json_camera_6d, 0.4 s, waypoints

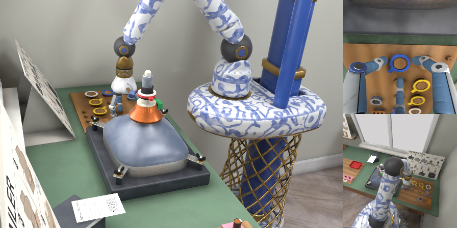R -176 -5 1456, -7 89 46, -99 -11 8, 61, tips 0 -39 147, 33 20 147, -33 20 147. Base. Camera 711, 8 -89 -46
{"arm": {"position": [-0.176, -0.005, 1.456], "rotation": [-0.121, 0.447, -0.886, -0.990, -0.114, 0.078], "gripper": 0.061, "thumb": [0.000, -0.039, 0.147], "index": [0.033, 0.020, 0.147], "middle": [-0.033, 0.020, 0.147]}, "base": [0.000, 0.000, 0.000]}

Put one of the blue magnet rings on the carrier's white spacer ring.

{"arm": {"position": [-0.176, 0.005, 1.460], "rotation": [-0.121, 0.448, -0.886, -0.990, -0.117, 0.076], "gripper": 0.062, "thumb": [0.000, -0.037, 0.147], "index": [0.032, 0.019, 0.147], "middle": [-0.031, 0.019, 0.147]}, "base": [0.000, 0.000, 0.000]}
